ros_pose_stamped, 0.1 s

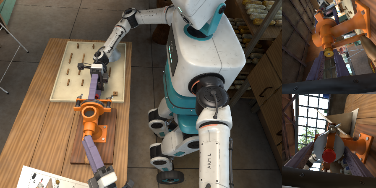R 444 134 159, 2 100 0, 0 0 -100, 88. L 447 290 160, 46 -87 17, 33 -1 -94, 27. Base. Camera 305 578 835, -6 -59 -80, -100 2 6
right_pose: {position: {x: 0.4443, y: 0.1343, z: 0.1593}, orientation: {x: -0.707, y: 0.007, z: -0.005, w: 0.707}}
right_gripper: {position: 0.0881}
left_pose: {position: {x: 0.4469, y: 0.2901, z: 0.1596}, orientation: {x: -0.061, y: 0.639, z: -0.710, w: 0.290}}
left_gripper: {position: 0.0267}
base: {forward: 0.0000, left: 0.0000, turn_left: 0.000}

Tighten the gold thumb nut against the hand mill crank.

right_pose: {position: {x: 0.4441, y: 0.1339, z: 0.1592}, orientation: {x: -0.708, y: 0.007, z: -0.005, w: 0.706}}
right_gripper: {position: 0.0781}
left_pose: {position: {x: 0.4468, y: 0.2898, z: 0.1593}, orientation: {x: 0.039, y: 0.595, z: -0.709, w: 0.376}}
left_gripper: {position: 0.0003}
